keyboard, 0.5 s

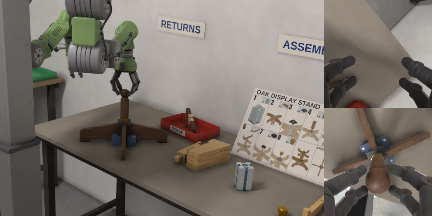R -130 528 1770, 0 100 0, 96 0 -28, 33, tips 18 -24 147, 18 25 146, -18 25 146, -18 -24 146. L -368 497 1979, 11 95 31, -9 -30 95, 69, tips 19 43 147, 18 -42 147, -18 -43 147, -18 43 147. Base. Camera 758, 2 32 95, 100 -5 0

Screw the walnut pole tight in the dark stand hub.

R> e3 x18 thumb 0 7 0 index 0 -7 0 middle 0 -6 1 ring 0 6 0
